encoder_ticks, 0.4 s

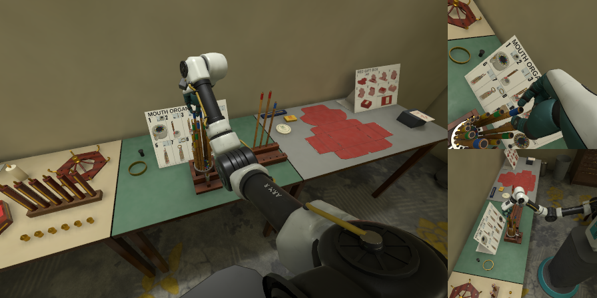R joints 57 9 72 17 -94 -14, 655 -277 361, -1 1 -100, 97 25 0, 7, tips 15 31 124, 15 63 126, 7 44 66, -10 41 59, -21 40 53. Torso joints 456. Base. Head -32 44. Camera 63 -47 762, 61 -38 -70, -53 -85 0
2699,2153,2871,2246,975,1893,7,15,31,124,15,63,126,7,44,66,-10,41,59,-21,40,53,456,0,0,2048,1684,2550

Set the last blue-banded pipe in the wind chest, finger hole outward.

2707,2187,2928,2275,917,1920,10,15,29,124,15,64,126,7,44,73,-10,40,63,-21,39,58,456,0,0,2048,1684,2549
